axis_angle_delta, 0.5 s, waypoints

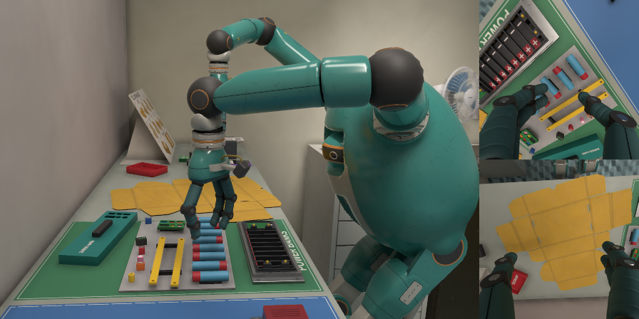R 465 -130 211, 0 0 -100, 0 100 0, 126, tips 0 -75 146, 12 74 147, -12 74 147. L 507 394 94, -3 -3 -100, 68 73 -4, 46, tips 0 38 146, 12 -25 147, -12 -25 147. Base. Camera 538 1155 386, -11 -97 -22, -99 10 3

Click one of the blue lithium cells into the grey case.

right position: 0.0 0.0 0.0
left position: -0.4 5.1 -4.3; rotation: -0.02 0.01 1.00 41.3; gripper: 1.2; thumb: 0.0 -2.5 -0.5; index: 0.0 1.7 -0.4; middle: 0.0 1.7 -0.4
base: 0.0 0.0 0.0
